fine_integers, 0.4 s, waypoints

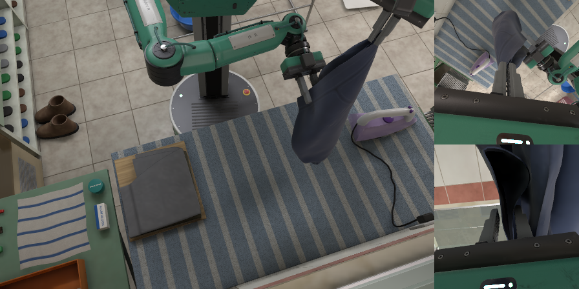R 545 259 1264, 95 22 -23, -24 97 -7, 24. L 574 305 1538, 4 -3 -100, -70 -71 -1, 3. Base. Camera 987 -28 2037, -38 2 -93, 6 100 -1
54545,25892,126365,-2710,17833,1059,2435,57416,30461,153833,28910,-11889,776,296,0,0,0

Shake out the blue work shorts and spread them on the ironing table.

53303,25279,122016,-2709,17827,1072,2135,57393,30439,153920,28920,-11890,754,320,0,0,0
